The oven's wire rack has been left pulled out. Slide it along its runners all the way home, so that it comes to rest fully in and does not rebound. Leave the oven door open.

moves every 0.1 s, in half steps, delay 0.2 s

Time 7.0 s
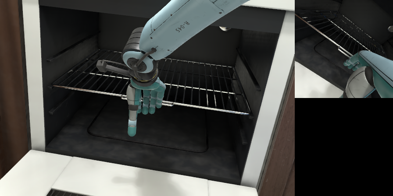C523 R498596441500600501515499599114t518487647i525624648m505629648r485625645l467623622e550480334

R482472392m500494501
R482456380m500491502e504434420
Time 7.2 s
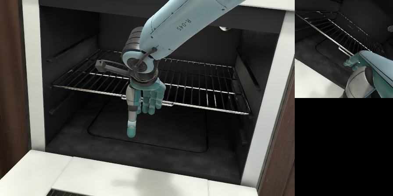C523 R498595435499600501514499599114t518487647i525624648m505635646r485625645l467623622e550477330

R481444382m500492502e506432419
R485440395
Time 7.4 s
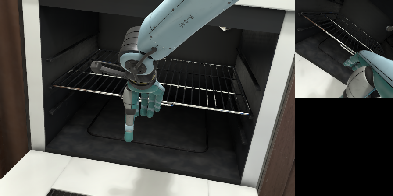C523 R496591426499600501514499599114t518487647i525624648m505629648r485625645l467623622e550471324

R488446418
R492456441
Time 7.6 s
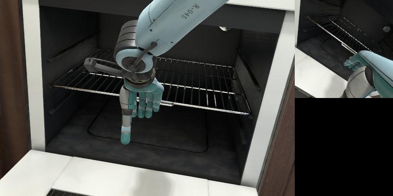C523 R495586416499600501514499599114t518487647i525624648m505625649r485625645l467623622e551466317

R495472463
hold
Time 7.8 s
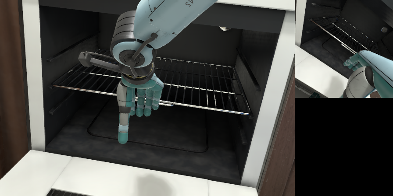C523 R494582411499600501514499599114t518487647i525624648m505625649r485625645l467623622e552461313

hold
R499498497498500499500
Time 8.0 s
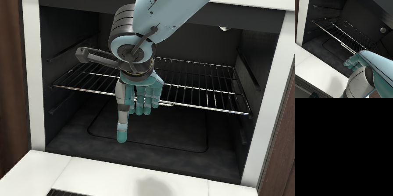C523 R494581409499600501514499599114t518487647i525624648m505625649r485625645l467623622e552460311

hold
hold
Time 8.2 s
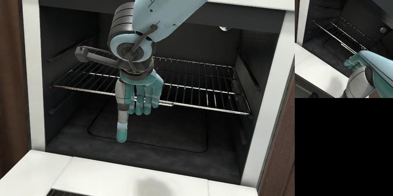C523 R494580408500600500514500599114t518487647i525624648m505625649r485625645l467623622e552459311

R500500500
hold
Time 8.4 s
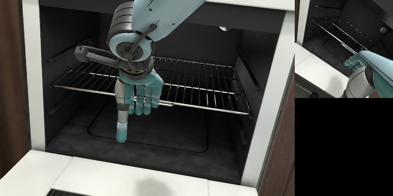C523 R494580408500600500514500599114t518487647i525624648m505625649r485625645l467623622e552459311

hold
hold
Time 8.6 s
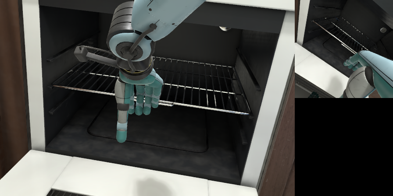C523 R494580408500600500514500599114t518487647i525624648m505625649r485625645l467623622e552459311

hold
hold
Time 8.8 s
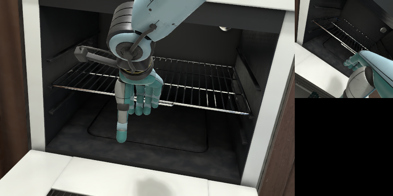C523 R494580408500600500514500599114t518487647i525624648m505625649r485625645l467623622e552459311

hold
hold
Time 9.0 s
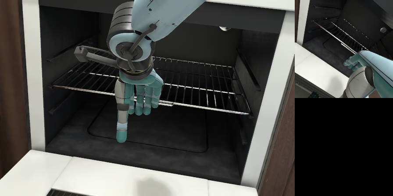C523 R494580408500600500514500599114t518487647i525624648m505625649r485625645l467623622e552459311

done
